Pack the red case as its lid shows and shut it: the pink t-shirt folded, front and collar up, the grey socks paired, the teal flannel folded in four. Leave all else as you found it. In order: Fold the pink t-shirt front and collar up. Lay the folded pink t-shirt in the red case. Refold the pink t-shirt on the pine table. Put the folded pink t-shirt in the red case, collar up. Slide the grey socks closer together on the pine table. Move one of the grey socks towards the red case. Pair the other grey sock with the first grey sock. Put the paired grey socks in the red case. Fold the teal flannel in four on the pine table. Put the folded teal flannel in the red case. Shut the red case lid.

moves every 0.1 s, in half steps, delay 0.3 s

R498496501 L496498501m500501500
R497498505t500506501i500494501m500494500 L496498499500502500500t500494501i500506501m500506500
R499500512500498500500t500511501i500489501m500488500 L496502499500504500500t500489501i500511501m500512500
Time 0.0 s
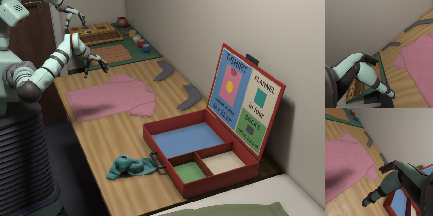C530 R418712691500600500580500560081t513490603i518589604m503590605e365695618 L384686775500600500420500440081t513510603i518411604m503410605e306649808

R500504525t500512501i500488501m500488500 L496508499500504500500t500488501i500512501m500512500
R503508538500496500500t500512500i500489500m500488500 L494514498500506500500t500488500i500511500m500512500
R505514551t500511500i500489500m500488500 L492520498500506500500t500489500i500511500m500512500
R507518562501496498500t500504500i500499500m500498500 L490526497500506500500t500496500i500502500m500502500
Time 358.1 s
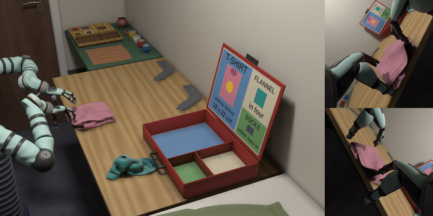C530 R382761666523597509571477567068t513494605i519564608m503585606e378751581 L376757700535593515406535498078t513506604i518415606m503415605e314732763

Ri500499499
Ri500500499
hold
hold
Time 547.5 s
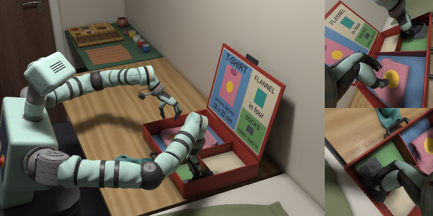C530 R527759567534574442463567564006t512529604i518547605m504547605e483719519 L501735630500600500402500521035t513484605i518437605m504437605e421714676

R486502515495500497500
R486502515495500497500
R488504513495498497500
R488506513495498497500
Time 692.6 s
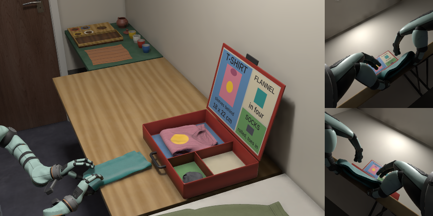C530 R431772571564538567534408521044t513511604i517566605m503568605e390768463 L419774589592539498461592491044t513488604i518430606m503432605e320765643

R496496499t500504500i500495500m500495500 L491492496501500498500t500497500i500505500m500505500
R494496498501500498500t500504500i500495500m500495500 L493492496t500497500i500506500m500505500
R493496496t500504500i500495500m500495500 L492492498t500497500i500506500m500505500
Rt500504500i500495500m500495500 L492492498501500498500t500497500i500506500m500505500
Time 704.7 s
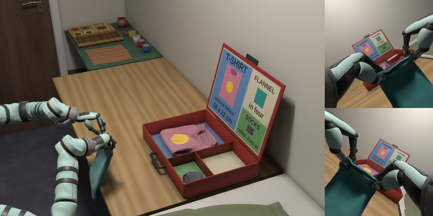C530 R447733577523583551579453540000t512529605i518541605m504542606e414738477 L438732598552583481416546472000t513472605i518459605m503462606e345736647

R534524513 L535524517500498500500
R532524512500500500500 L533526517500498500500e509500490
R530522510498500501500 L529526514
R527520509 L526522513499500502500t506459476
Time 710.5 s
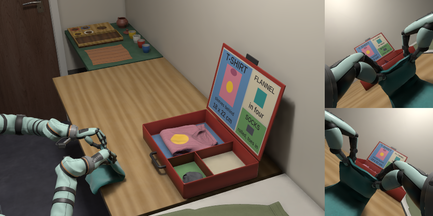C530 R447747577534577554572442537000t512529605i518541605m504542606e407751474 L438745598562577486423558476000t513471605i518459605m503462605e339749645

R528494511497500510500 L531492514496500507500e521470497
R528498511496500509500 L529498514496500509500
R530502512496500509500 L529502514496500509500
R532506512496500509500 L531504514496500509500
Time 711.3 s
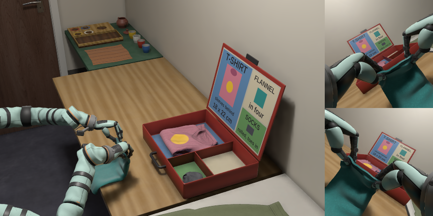C530 R462747583521584550580456540000t512529605i518541605m504542606e413741482 L453745604551584480415545473000t513472605i518459605m503462605e349738643

R524512510496500509500 L526514511497498510500
R520516509496500509500 L522516510497500512500
R519520507495500511500 L520520509495500511500
R517524506495500513500 L518524509495500511500
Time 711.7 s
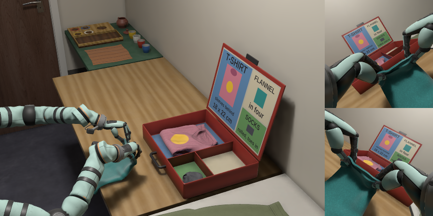C530 R468750585515587547583464542000t512529605i518541605m504542606e414738488 L460748607544587478412537471000t513472605i518459605m503462605e353735639

R515526506495500511500 L516528508495500511500
R513528505495502511500 L514530508495500511500
R509524504495502511500 L511524507497500512500
R506514502496500507500 L505516503498500508500
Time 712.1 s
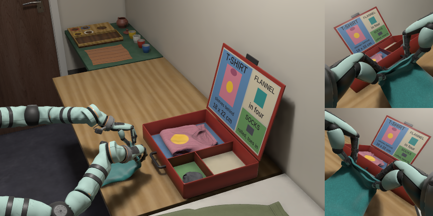C530 R472756587507590544586473543000t512529605i518541605m504542606e414736493 L465755609536590474409528470000t513472605i518459605m503462605e357733635

R501506498 L500506500499498504500
R497500497499500502500
R497496497 L496496499500500500500
hold
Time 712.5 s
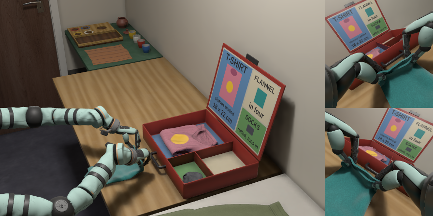C530 R474760588501591541587479544000t512529605i518541605m504541606e414735496 L467759610530591472407521469000t513472605i518459605m503462605e359733632

hold
R498496499t506542476i495474484 Lt505460477m502513491
R498496499499500498500t504532484i497483490m501492494 L498496499499500502500t503469485i497517490m501506495
R501496498t502510495i499502498m500506498 Lt501490496i499499498m500490500
R501494498t500494499i500515501m499515500 L500496500t500506500i500485501m500480502
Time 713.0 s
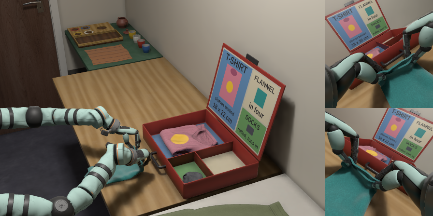C530 R474760588501591541588480544000t512529605i518541605m504541606e414735497 L467759610530591472407521469000t513472605i518459605m503462605e359733632

R500494500t500491499i499517500m497514500 L499496502t500509500i499483500m501484500
Rt500489500i499514499m498513500 L500494500t500511500i499485499m501488499
R498494499t500494500i499506500m499505500 Lt500505500i500494500m500496499
R498492499t500499500i500501500m500501500 L498492499i500499500m500499500
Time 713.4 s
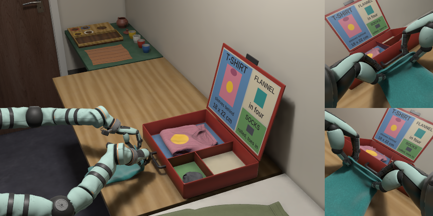C530 R475760588502591541587479544010t513528604i518550605m504551605e414735497 L467760610529591472407520469010t513472604i518450605m503448606e360732632

R497486497i500498500 L496486501i500502500
R497478497m500499500e506486502 L494478500i500502500
R495470497i500499500m500499500 L492470500
R493464496 L492466500
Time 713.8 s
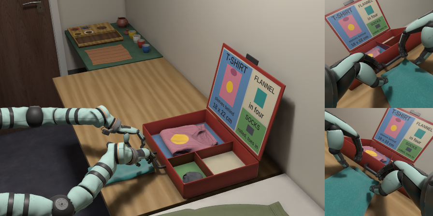C530 R475760588502591541587479544026t513520604i517559605m503559605e414734497 L468759610529591472407520469026t513480604i518441605m503442605e360731631

R495466495 L492468500
R495476495 L494474498
R497486497 L496486499
hold
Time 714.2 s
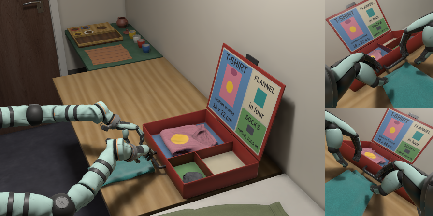C530 R475754587502591541587479544024t513521604i517558605m503558605e415731496 L467753610529591472407520469025t513480604i518442605m504442605e360729633

hold
L496496499
hold
hold
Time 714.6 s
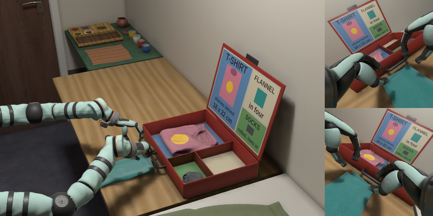C530 R475752587502591541587479544024t513521604i517558605m503558605e415730496 L466751610529591472407520469025t513480604i518443605m504442605e360729633

R494496498
L497496497
hold
hold
hold
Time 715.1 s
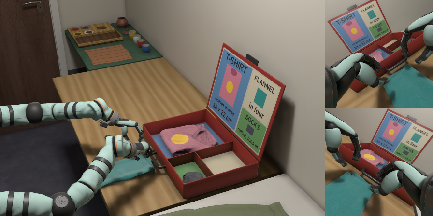C530 R474752587502591541587479544024t513521604i517558605m503558605e415730495 L466751610529591472407520469025t513480604i518443605m504442605e360729633

R496498499496494501500 L487496501504508501500
R494498500493488502500 L477494500507516504500
R489496501491484502500 L465492501506522508500e489490520
R485494500487482501500 L452492502508524508500e483490527
R484494500485478500500 L440490499510528511500
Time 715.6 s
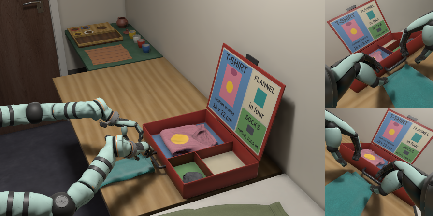C530 R474752587500592539586481547024t513521604i517558605m503558605e416729496 L465751610527592473406520473025t513479604i518443605m504442605e359729635

R482496499485478500500 L432488499512530511500
R480496499485478500500 L429490496512530511500
R480496499485476502500 L430490492509532513500
R479496501485476502500 L435492489509532513500
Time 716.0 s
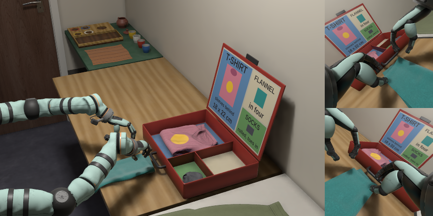C530 R471752587494595529578486561024t513521604i517558605m503558605e416726499 L454749610516595475401515493025t513479604i518443605m504442605e353727643

R479496501485478500500 L439494486511530513500
R479498501486480498500 L443496479510528511500
R478498505486478498500 L447500472511526507500
R473500508488478499500 L446506469511526505500
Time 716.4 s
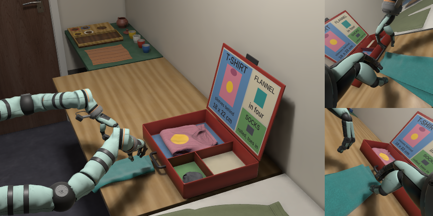C530 R467752587489598517566495575024t513521604i517558605m503558605e415724503 L439749609503598481402507517025t513479604i518443605m504442605e347725649

R471500509488478499500 L445508465511526505500
R468500510486478498500 L446512461511526507500
R468502510486478498500 L445514459511526507500
R468504512486478498500 L447516459511526505500
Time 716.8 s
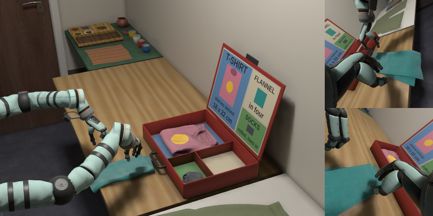C530 R462753588488599504553503585024t513521604i517558605m503558605e414722507 L427750603496599490407500537025t513479604i518443605m504442605e344725651

R468502512486478496500 L448516460511526505500
R468502512486478496500 L452516461509526506500
R472502511488480499500 L458514462509524506500
R475502510490482499500 L463514468509522504500
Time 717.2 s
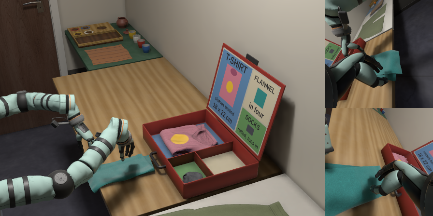C530 R456754591490599492537512592024t513521604i517558605m503558605e412720513 L415754595492600500416493554025t513479604i518443605m504442605e343725652

R477502509490482499500 L470510474507520504500
R484500506490484497500 L478506480507518504500
R487498503492488498500 L487502486506514502500
R492498498496494499500 L492500492504508501500
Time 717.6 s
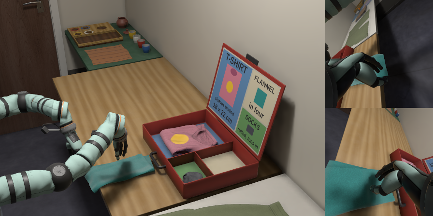C530 R451755593493598481523520595024t513521604i517558605m503558605e409718520 L406757588489599508427486567025t513479604i518443605m504442605e344726651

hold
R497496495500500500500
hold
hold
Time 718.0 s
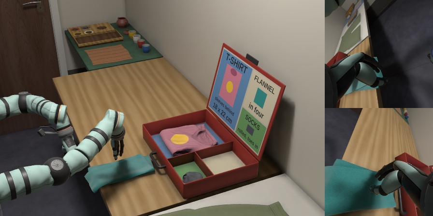C530 R449756594496597476516524596024t513521604i517558605m503558605e408717523 L404759586489598513433483573025t513479604i518443605m504442605e346726650

hold
hold
R497496495 L501498498
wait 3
B504501500
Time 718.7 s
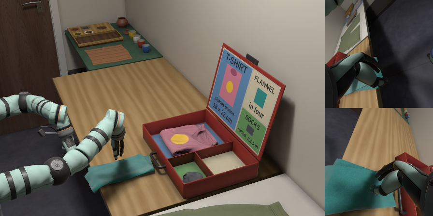C530 R449756594496597476516524596024t513521604i517558605m503558605e408717523 L404759586489598513433483572025t513479604i518443605m504442605e346726650

B514505500
B527510500
B537513500
B540514500
B537513501
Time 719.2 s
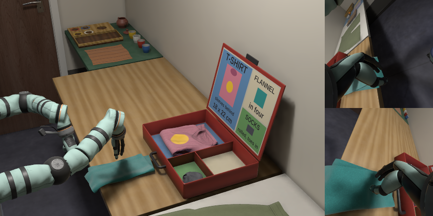C530 R452755596496597477516524596024t513521604i517558605m503558605e413717527 L407758588489598514433483572025t513479604i518443605m504442605e351726654

B527509501
B513504500
hold
hold
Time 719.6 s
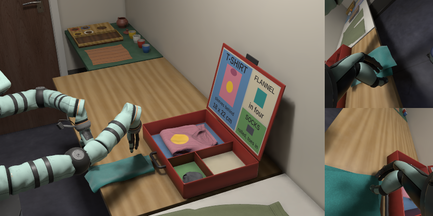C530 R467757610495597476516525596024t513521604i517558605m503558605e425717538 L422760602488598513433483572025t513479604i518443605m504442605e363726665

hold
R500502500
hold
hold
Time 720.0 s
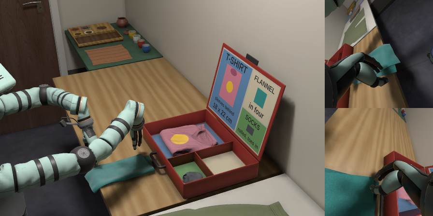C530 R466755609496597476516524596024t513521604i517558605m503558605e426717538 L421758601489598513433483572025t513479604i518443605m504442605e363725666

R495494495 L497494497
hold
hold
R497508497501500498500 L500506500500508500500
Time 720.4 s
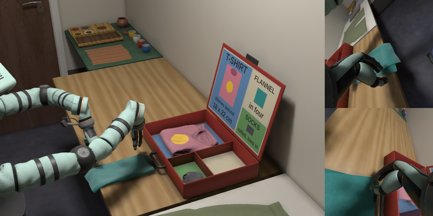C530 R467756610496597476516524596024t513521604i517558605m503558605e426717538 L422759602488598513433483572025t513479604i518443605m504442605e363726666

R496520499502498494500 L501514502500516500500
R494532498502498492500 L505524503500520500500
R494540498502498492500 L505530503500524500500
R494540498503498490500 L503530503500526500500
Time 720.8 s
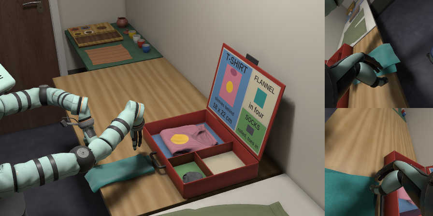C530 R467757610497597476516524596024t513521604i517558605m503558605e426719537 L422760602489598514436483575025t513479604i518443605m504442605e363727665

R494534498503498490500 L503528503500522500500
R497526497 L502522501500514500500
R499518498 L498516499
R497510497 L499510498
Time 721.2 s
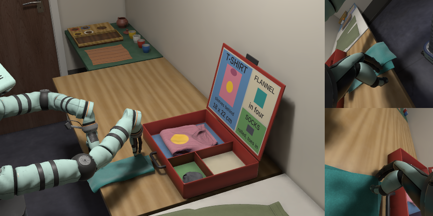C530 R467766611504597478516521596024t513521604i517558605m503558605e427725534 L424767603491598515451483586025t513479604i518443605m504442605e363733664

R497506497 L499506498
hold
hold
R499504498
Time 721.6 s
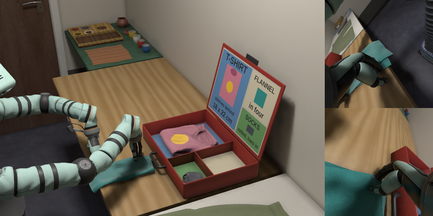C530 R467770611505597478516521597024t513521604i517557605m503557605e426727534 L424771603492599515455483587024t513479604i518443605m504442605e363734663

Ri501501501 L496500499
R501502498i501502501m501502502 L495500497i500499500
R502502499 L493500496
R505502497i501503501m500503502 L491500496i500498501
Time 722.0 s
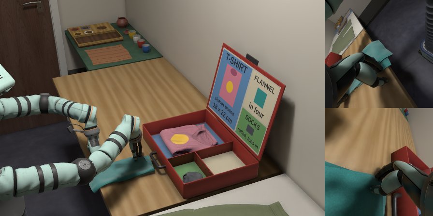C530 R467770611505598479516520597023t513521604i517556605m503556604e426727534 L424771603492599515455483587024t513479604i518443605m504443605e363735663

R505502497i500504501m500504502 L491500496
R504502499i500505501m500505502 L491500496i501498501
R504502499m499506502 L491500496
R505502497i500506501 L492502498m500499501
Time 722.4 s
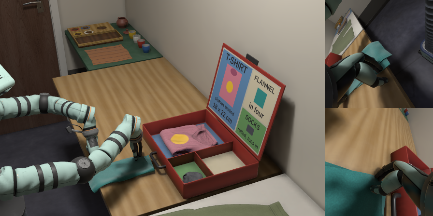C530 R467770611505598479516520597021t513521604i518555605m504555605e426726536 L422771603492599515454483587024t513479604i517443605m503443605e362735664

Rm499507502 L494502498
Ri499506501
Rm499507502
Lm500499500
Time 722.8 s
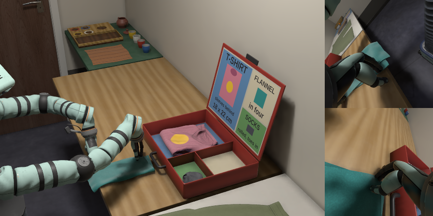C530 R468770612505598479516520597023t513521604i518557605m504557605e425726537 L421771602493599515454483587024t513479604i517442606m503443605e362735664

Ri500505501
Ri500505501 L495502497i502499500
R501508498498502499500 L493504496
R503510497 L492508498501502502500
R503510497 Li501498500
R505510497i500506501m500507503
R507510498 L496508499
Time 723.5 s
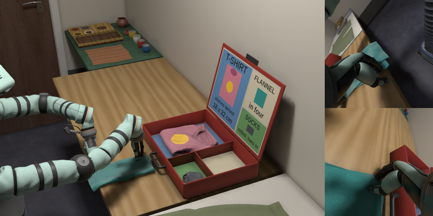C530 R469770612505597478516520596023t513521604i517557605m503557605e425725537 L421771602492599515454483587024t513479604i518443605m503443605e362735664

R507510498m500508503 L494506498
R509510498i500508501m499509503 L492506498m501498501
R509510498
R507510496 L494506498
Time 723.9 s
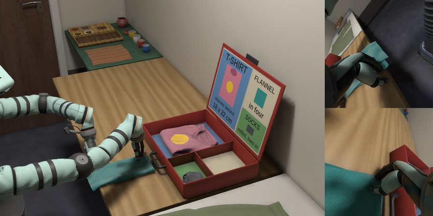C530 R469770612505598479516520597022t513521604i518556605m504556605e424725539 L421771602492599515455483587024t513479604i518443605m503443605e362735664

R507510496m499510503 L492506498i501497501
R507510496i500509502
R505510495m499510503 Li500497501
Rm499510503 Li500497501m500498502
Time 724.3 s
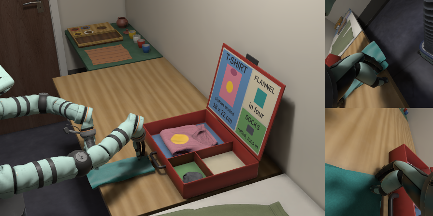C530 R471770613505598479516520597023t513521604i518556605m504556605e423723541 L420771602492599515455483587024t513479604i518443605m504443605e361735664

Ri501509501m499508502
hold
Rm499507502
Lt500497500i500500501m500502501
R499504496 L499502502t500495500i500504500m500504500
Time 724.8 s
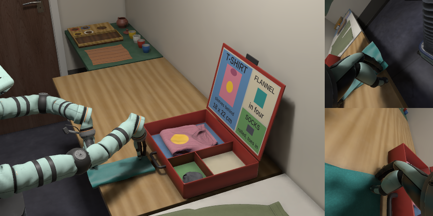C530 R471770613505598479516520597025t513521604i518558605m503559606e422723542 L420771602492599515455483588024t513479604i518443605m503443605e361735664

R500496494m499506501 L501496502501498502500t500499500i500501500m500501500
R498484493i500504501m500502500 L501490502t500490497i500506498m500504498
R494470492499502502500t500505499i499495499m501496498 L499484502t500498500i500502500m500502500
R489460479508510502500t501511498i499488498m501491498 L499484498493500496500t500493498i500504499m500503499
R485456461516518502500t500501500i500496499m500498499 L502490492484500492500t501486495i500510497m500505498
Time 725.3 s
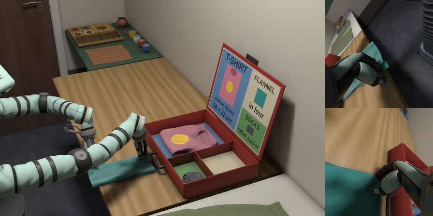C530 R472769612505597478517521596029t513521604i518563606m503563606e423722541 L420770602491598515454482587016t513475604i518446605m503446605e362734664

R486456436520524503500t500495501m500499500 L507496489480500489500t500502501i500499501m500499501
R488458420521524506500i500503501m500501501e533520382 L514496487480500489500t500499500i500501500m500501500
R487460416521522506500e523514386 L514498485482500491500t499509503i500494502m500497501
R488464418519522505500 L514500487482500491500
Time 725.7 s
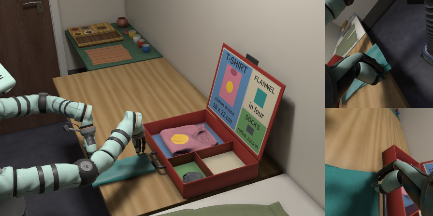C530 R470760605502599487528512595020t513525604i518556605m503558605e431727524 L421768601497600505454494588001t513465601i518453603m503450604e359737665

R490472435517520506500 L510500492484500492500m500498501
R493480457513516505500 L505498495487500493500
R496490476507508504500 L501500496493500496500
L499498498497500497500
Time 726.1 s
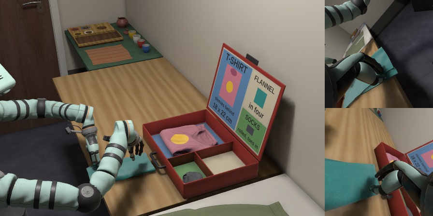C530 R467753589499600503543498590024t513521604i518558606m503558606e434729500 L425768598503600492454509588013t512473604i518448605m503447605e357743664

L498498499
hold
hold
R498496499
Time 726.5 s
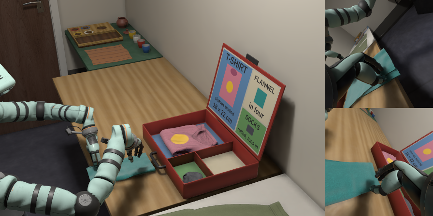C530 R467752586497600506547496588024t513521604i518557606m503558606e434730496 L425768597506599488454513588014t512474604i518447605m503447605e356744664

R499496502
L498498501
R499498502
hold
hold
